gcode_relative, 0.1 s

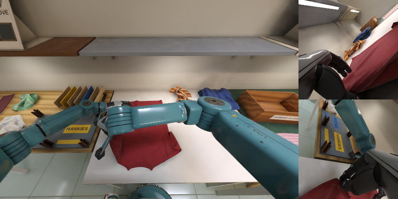R 356 167 914, 0 0 -100, 61 79 0, 0, tips 15 41 124, 23 52 126, 5 40 122. L 563 154 812, 21 -46 -86, -37 78 -50, 55, tips 15 -12 125, 21 -82 125, 4 -83 126. Base. Head 0 46. Camera 159 0 1339, 70 0 -72, 0 -100 0

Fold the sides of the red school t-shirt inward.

T2 G91 G1 X4.1 Y0.3 Z-0.3 A0.0 B0.0 C0.0 S55.6
